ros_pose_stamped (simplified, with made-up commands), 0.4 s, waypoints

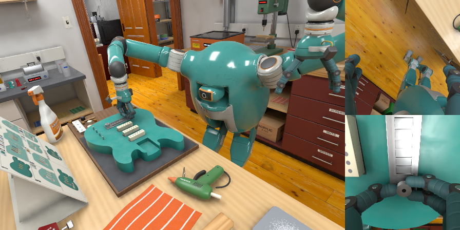R 418 -302 928, 1 0 -100, -19 -98 0, 10, tips 0 -15 129, 12 12 130, -12 13 130. L 286 379 1134, 0 1 -100, 50 -87 -1, 126, tips 0 75 145, 12 -74 147, -12 -74 147. Base. Camera 959 438 1397, -67 -57 -48, -60 79 -11
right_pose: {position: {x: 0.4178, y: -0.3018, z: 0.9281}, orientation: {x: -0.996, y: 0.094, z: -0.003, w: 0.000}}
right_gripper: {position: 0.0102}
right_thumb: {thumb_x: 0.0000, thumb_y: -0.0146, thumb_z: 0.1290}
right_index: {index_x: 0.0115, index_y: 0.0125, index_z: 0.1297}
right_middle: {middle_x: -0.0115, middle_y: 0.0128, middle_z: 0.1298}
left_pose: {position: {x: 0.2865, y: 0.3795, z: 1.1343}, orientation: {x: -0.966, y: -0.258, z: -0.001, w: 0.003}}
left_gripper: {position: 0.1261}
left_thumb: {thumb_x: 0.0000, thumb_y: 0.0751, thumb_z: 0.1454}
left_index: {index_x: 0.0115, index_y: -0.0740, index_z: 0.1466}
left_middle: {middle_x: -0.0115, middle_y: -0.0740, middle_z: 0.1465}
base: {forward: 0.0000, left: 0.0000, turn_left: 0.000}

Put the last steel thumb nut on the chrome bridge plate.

right_pose: {position: {x: 0.4206, y: -0.3029, z: 0.9282}, orientation: {x: -0.852, y: 0.524, z: -0.004, w: 0.000}}
right_gripper: {position: 0.0000}
right_thumb: {thumb_x: 0.0000, thumb_y: -0.0113, thumb_z: 0.1268}
right_index: {index_x: 0.0115, index_y: 0.0085, index_z: 0.1279}
right_middle: {middle_x: -0.0115, middle_y: 0.0094, middle_z: 0.1283}
left_pose: {position: {x: 0.2868, y: 0.3797, z: 1.1341}, orientation: {x: -0.966, y: -0.258, z: -0.001, w: 0.003}}
base: {forward: 0.0000, left: 0.0001, turn_left: 0.000}
